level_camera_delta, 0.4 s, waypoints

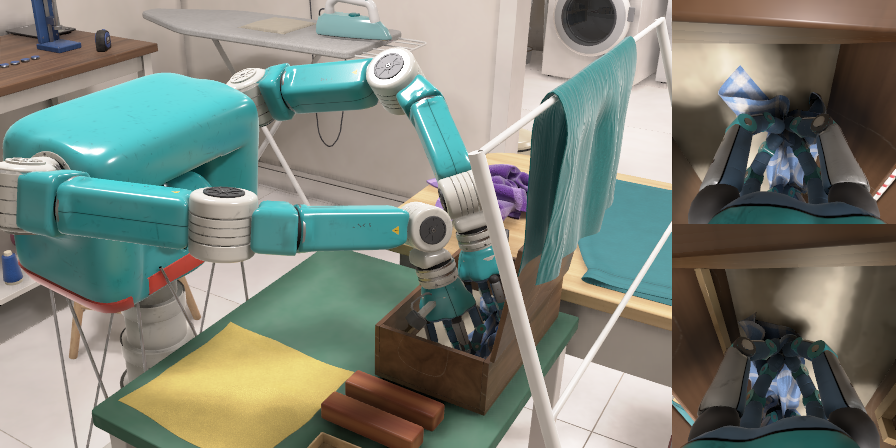R 184 712 1004, 30 94 -18, -16 24 96, 7, tips 0 -12 122, 7 0 120, 0 9 120, -7 0 119. L 257 712 1112, 29 94 -20, 95 -24 22, 5, tips 0 9 121, 8 0 117, 0 -9 117, -10 0 118. Base. Camera 737, -1 44 90, 100 1 0

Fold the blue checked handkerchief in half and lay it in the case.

R502501499500500500493t500520486i476500479m500474479r525500480 L502501499500500499495t500481487i481500487m500520486r521500485 B500500500
